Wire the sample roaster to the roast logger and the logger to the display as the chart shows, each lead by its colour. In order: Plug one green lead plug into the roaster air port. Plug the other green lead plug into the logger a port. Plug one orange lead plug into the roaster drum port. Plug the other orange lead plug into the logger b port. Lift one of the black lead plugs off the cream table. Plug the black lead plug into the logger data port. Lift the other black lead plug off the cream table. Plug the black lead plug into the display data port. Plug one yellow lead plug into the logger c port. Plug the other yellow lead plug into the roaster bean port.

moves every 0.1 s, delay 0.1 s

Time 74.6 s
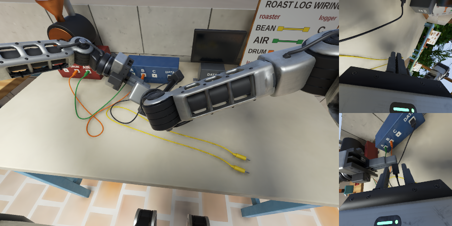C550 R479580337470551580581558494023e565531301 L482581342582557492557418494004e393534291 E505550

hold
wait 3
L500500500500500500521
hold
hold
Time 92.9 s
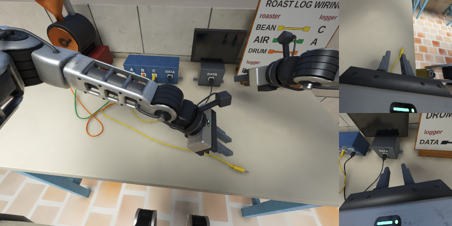C550 R562575352481564574597500525032e620518261 L541589290575564483478500403028e431534311 E505550

L508515488500511500500e513511501
L504509493500506500500
hold
L500500500
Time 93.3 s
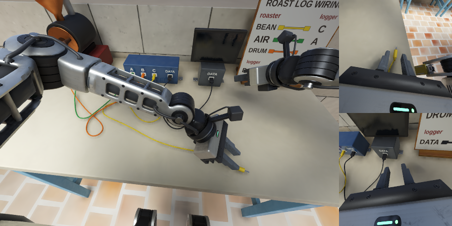C550 R562575352481564574597500525032e620517261 L545594284571564471462500408031e438537311 E505550

hold
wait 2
L500500501
hold
hold
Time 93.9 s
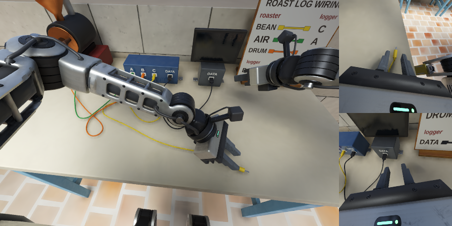C550 R563575352481564574597500525032e620517261 L545594284571564471462500408031e438538311 E505550

hold
L507507496500500500495
L513515493500500501500
L511518493
L506516497
